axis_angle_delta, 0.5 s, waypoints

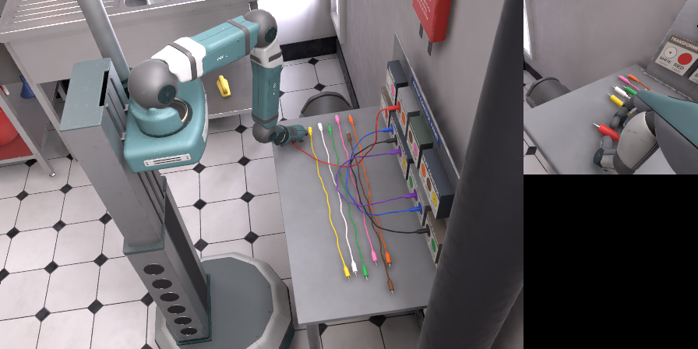R 378 302 -5, -9 34 -94, 97 25 0, 9, tips 19 29 106, 18 63 107, 7 45 63. Camera 326 -975 1359, -4 64 -76, 99 -9 -13

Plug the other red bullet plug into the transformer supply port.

position: -0.1 -0.3 -0.1; rotation: -0.17 0.22 -0.96 0.2; gripper: 0.0; thumb: -0.1 0.4 0.1; index: 0.0 -0.7 0.1; middle: 0.0 -0.1 1.2
